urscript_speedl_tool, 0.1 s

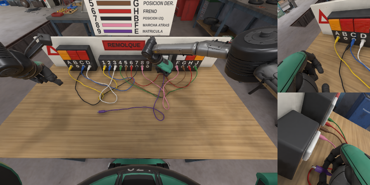R 153 419 477, 1 98 20, 100 0 -5, 1, tips 18 35 106, 19 56 108, 7 45 63, -10 43 56, -22 42 51. L -351 311 307, 16 97 19, 77 0 -64, 13, tips 17 -27 106, 18 -67 108, 6 -44 74, -10 -41 66, -22 -39 59. Base. Head 0 46. Camera 450, 0 79 61, 100 0 0

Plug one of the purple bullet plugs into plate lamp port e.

speedl(in_tool([-0.002, -0.004, 0.008, 0.00, 0.00, 0.00]), a=5) # right
rq_move(255) # right
set_thumb([0.000, 0.000, 0.000]) # right
set_index([0.000, 0.000, 0.000]) # right
set_middle([0.000, 0.000, 0.000]) # right
set_ring([0.000, 0.000, 0.000]) # right
set_little([0.000, 0.000, 0.000]) # right
speedl(in_tool([0.000, 0.000, 0.000, 0.00, 0.00, 0.00]), a=5) # left
rq_move(219) # left
set_thumb([0.000, 0.000, 0.000]) # left
set_index([0.000, 0.000, 0.000]) # left
set_middle([0.000, 0.000, 0.000]) # left
set_ring([0.000, 0.000, 0.000]) # left
set_little([0.000, 0.000, 0.000]) # left
set_base([0.000, 0.000, 0.00])
set_head([0.00, 0.00])
